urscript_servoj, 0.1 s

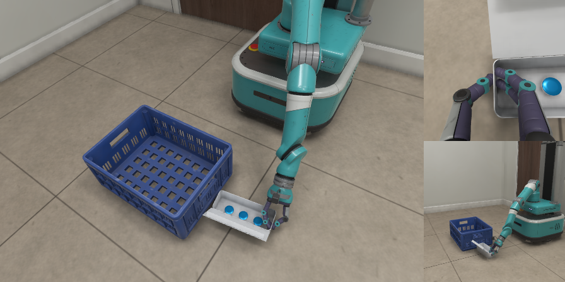R joints -23 108 40 38 -17 74, 620 207 43, 69 15 -70, 16 -99 -5, 0, tips 0 -5 122, 10 7 124, -10 7 123. Torso joints 19. Camera 975 282 844, -51 -40 -76, -56 83 -6
servoj([-0.4081, 1.8888, 0.6912, 0.6594, -0.2996, 1.2893])
rq_move(255)
set_thumb([0.000, -0.005, 0.122])
set_index([0.010, 0.007, 0.124])
set_middle([-0.010, 0.007, 0.123])
set_torso([0.019])

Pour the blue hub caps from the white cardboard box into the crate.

servoj([-0.4163, 1.8381, 0.7717, 0.6302, -0.3315, 1.3432])
rq_move(254)
set_thumb([0.000, 0.009, 0.114])
set_index([0.010, -0.007, 0.118])
set_middle([-0.010, -0.003, 0.118])
